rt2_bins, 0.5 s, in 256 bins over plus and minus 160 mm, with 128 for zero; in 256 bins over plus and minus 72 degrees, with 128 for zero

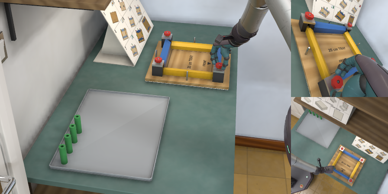R 355 -480 896, 0 0 -100, 60 -80 0, 38, tips 15 20 124, 24 73 126, 7 74 125, -10 40 66, -21 39 59. Base. Camera 401 1027 1755, 14 -81 -57, -99 -17 0

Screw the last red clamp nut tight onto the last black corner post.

0 128 126 128 128 129 225 153 128 128 128 128 128 128 128 128 128 128 128 128 128 128 128 128 128 128
